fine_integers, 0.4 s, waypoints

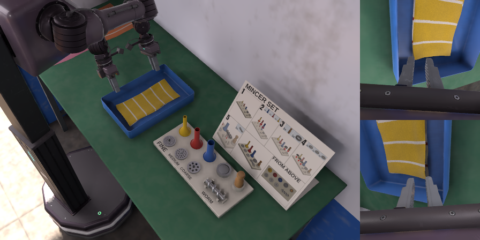R 476 -154 98, -9 -41 -91, 20 88 -42, 18. L 266 -105 97, -9 -41 -91, -20 -88 42, 18. Base. Camera -347 -1009 1267, 45 39 -80, 64 -77 -1
47586,-15357,9790,-3315,-30073,6650,1831,26599,-10549,9746,26908,-2945,-667,1837,0,0,0

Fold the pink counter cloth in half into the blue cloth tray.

47557,-15562,9755,-3317,-30064,6653,1831,26535,-10762,9700,26919,-2957,-701,1837,168,512,197
